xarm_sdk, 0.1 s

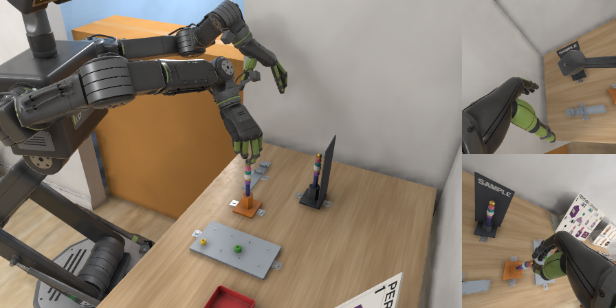R 582 -114 955, 1 -1 -100, 68 -73 1, 7, tips 15 35 124, 24 56 126, 6 58 125, -10 40 66, -21 39 60. L 596 108 1046, 0 0 -100, -100 0 0, 96, tips 15 12 123, 21 -106 124, 4 -106 125, -13 -107 122, -28 -104 102. Base. Camera 660 -936 1515, -12 82 -56, 99 14 -1
right.set_servo_cartesian([582.1, -113.6, 955.0, 179.3, 0.0, 43.2])
right.set_gripper_position(66)
right.move_thumb(14.8, 34.9, 124.2)
right.move_index(23.7, 56.1, 125.7)
right.move_middle(6.3, 58.4, 125.1)
right.move_ring(-9.9, 40.1, 65.9)
right.move_little(-21.3, 38.6, 59.9)
left.set_servo_cartesian([596.3, 108.0, 1046.3, 179.9, 0.0, -90.0])
left.set_gripper_position(850)
left.move_thumb(15.1, 12.0, 123.1)
left.move_index(21.1, -105.7, 124.2)
left.move_middle(4.0, -106.2, 125.3)
left.move_ring(-12.5, -106.9, 121.5)
left.move_little(-28.1, -104.4, 102.2)
base.move(0.0, 0.0, 0.0)

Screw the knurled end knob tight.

right.set_servo_cartesian([582.2, -113.9, 955.9, 179.8, -0.1, 71.7])
right.set_gripper_position(29)
right.move_thumb(14.8, 35.9, 124.2)
right.move_index(23.7, 55.1, 125.7)
right.move_middle(6.3, 57.4, 125.1)
right.move_ring(-9.9, 40.1, 66.9)
right.move_little(-21.3, 39.7, 58.9)
left.set_servo_cartesian([596.6, 108.0, 1046.0, 179.9, 0.0, -90.0])
base.move(0.1, 0.1, 0.0)
